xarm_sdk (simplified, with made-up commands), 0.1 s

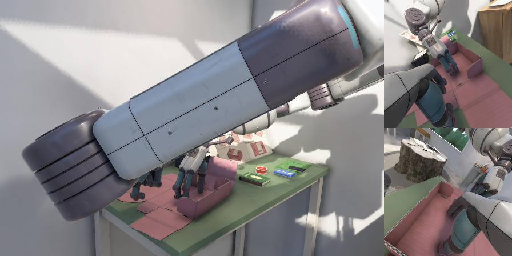R 623 -32 822, 0 0 -100, -18 98 0, 80, tips 22 8 153, 30 110 154, 6 107 154. L 652 137 854, -1 3 -100, -16 99 3, 4, tips 24 -27 133, 30 -52 80, 8 -50 80. Base. Camera -67 669 1267, 69 -69 -21, -70 -71 3
right.set_servo_cartesian([622.7, -32.2, 822.3, -179.8, 0.0, -169.8])
right.set_gripper_position(571)
right.move_thumb(21.5, 8.3, 153.4)
right.move_index(30.4, 109.9, 154.2)
right.move_middle(6.5, 107.1, 153.5)
left.set_servo_cartesian([652.4, 137.3, 853.5, 178.3, -0.4, -171.0])
left.set_gripper_position(27)
left.move_thumb(24.1, -27.0, 133.4)
left.move_index(29.8, -52.3, 79.9)
left.move_middle(7.7, -50.1, 80.0)
base.move(0.0, 0.0, 0.0)

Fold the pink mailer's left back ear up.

right.set_servo_cartesian([622.8, -36.0, 804.4, -177.6, -0.1, -170.0])
right.set_gripper_position(590)
right.move_thumb(21.5, 6.4, 153.4)
right.move_index(30.1, 109.0, 154.6)
right.move_middle(6.2, 110.1, 154.6)
left.set_servo_cartesian([674.4, 143.7, 818.5, 170.8, -0.3, -171.0])
left.set_gripper_position(29)
left.move_thumb(24.2, -27.6, 132.7)
left.move_index(29.8, -52.4, 79.9)
left.move_middle(7.7, -50.1, 79.9)
